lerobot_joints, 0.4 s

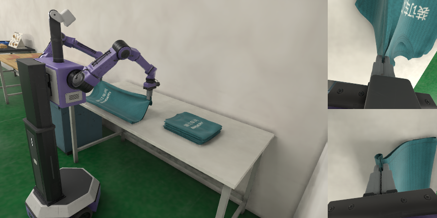R joints 143 23 7 89 -9 -67 -66, 551 -330 155, 0 0 -100, -100 -2 0, 7. L joints 139 34 25 94 -27 -74 -43, 538 279 154, 0 -1 -100, -100 -2 0, 5. Torso joints 713. Base. Camera -569 -1343 696, 73 56 -38, 64 -77 9
{"right_j1.pos": 142.7, "right_j2.pos": 23.0, "right_j3.pos": 7.5, "right_j4.pos": 88.7, "right_j5.pos": -9.3, "right_j6.pos": -66.8, "right_j7.pos": -65.5, "right_grip.pos": 7, "left_j1.pos": 139.0, "left_j2.pos": 33.6, "left_j3.pos": 25.2, "left_j4.pos": 93.9, "left_j5.pos": -26.7, "left_j6.pos": -73.7, "left_j7.pos": -42.5, "left_grip.pos": 5, "t1.pos": 712.9, "forward.pos": 0.0, "left.pos": 0.0, "turn_left.pos": 0.0}

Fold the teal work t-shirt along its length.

{"right_j1.pos": 153.5, "right_j2.pos": 24.0, "right_j3.pos": 4.9, "right_j4.pos": 97.1, "right_j5.pos": -8.5, "right_j6.pos": -69.8, "right_j7.pos": -63.7, "right_grip.pos": 7, "left_j1.pos": 149.7, "left_j2.pos": 36.2, "left_j3.pos": 22.7, "left_j4.pos": 102.1, "left_j5.pos": -24.3, "left_j6.pos": -77.8, "left_j7.pos": -39.3, "left_grip.pos": 0, "t1.pos": 712.9, "forward.pos": 0.0, "left.pos": 0.0, "turn_left.pos": 0.0}
